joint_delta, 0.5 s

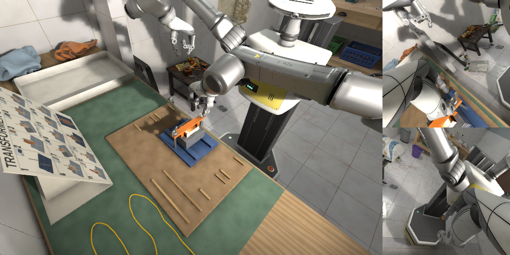R joints 137 84 -125 110 -27 102 59, 364 -274 244, 0 -1 -100, -94 35 0, 14, tips 15 30 134, 16 74 135, 7 47 80, -11 44 71. L joints 111 52 -81 118 131 -48 -25, 469 -42 149, 0 0 -100, 26 97 0, 14, tips 15 -29 134, 16 -72 136, 7 -47 80, -11 -44 71. Torso joints 562. Base. Camera 844 303 602, -46 -49 -74, -75 66 3

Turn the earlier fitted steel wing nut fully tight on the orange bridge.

R500500500499500501499501t500500500i500501501m500500499r500500499 L451472534472517447393486t500492498i501510497m500500499r500500498 B500500500
